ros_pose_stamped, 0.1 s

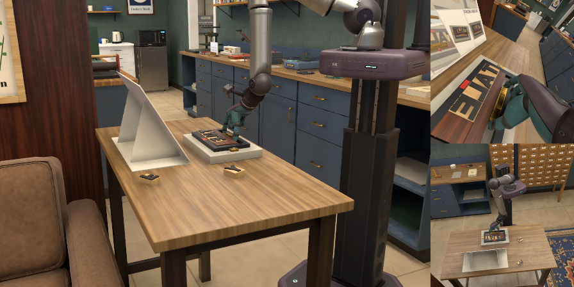R 303 -350 48, 20 -10 -97, -42 -91 0, 57, tips 15 -2 125, 15 96 125, 7 44 66, -10 41 58, -21 40 53. Base. Camera 1379 609 450, -69 -66 -29, -69 72 -1
pose: {position: {x: 0.3029, y: -0.3498, z: 0.0479}, orientation: {x: 0.971, y: -0.211, z: 0.110, w: 0.026}}
gripper: {position: 0.0574}
thumb: {thumb_x: 0.0154, thumb_y: -0.0023, thumb_z: 0.1247}
index: {index_x: 0.0153, index_y: 0.0963, index_z: 0.1252}
middle: {middle_x: 0.0067, middle_y: 0.0437, middle_z: 0.0659}
ring: {ring_x: -0.0097, ring_y: 0.0408, ring_z: 0.0583}
little: {little_x: -0.0212, little_y: 0.0401, little_z: 0.0531}
base: {forward: 0.0000, left: 0.0000, turn_left: 0.000}

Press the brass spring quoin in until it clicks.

pose: {position: {x: 0.3036, y: -0.3494, z: 0.0501}, orientation: {x: 0.971, y: -0.211, z: 0.111, w: 0.026}}
gripper: {position: 0.0423}
thumb: {thumb_x: 0.0161, thumb_y: 0.0240, thumb_z: 0.1257}
index: {index_x: 0.0168, index_y: 0.0673, index_z: 0.1256}
middle: {middle_x: 0.0067, middle_y: 0.0448, middle_z: 0.0625}
ring: {ring_x: -0.0098, ring_y: 0.0412, ring_z: 0.0573}
little: {little_x: -0.0214, little_y: 0.0417, little_z: 0.0512}
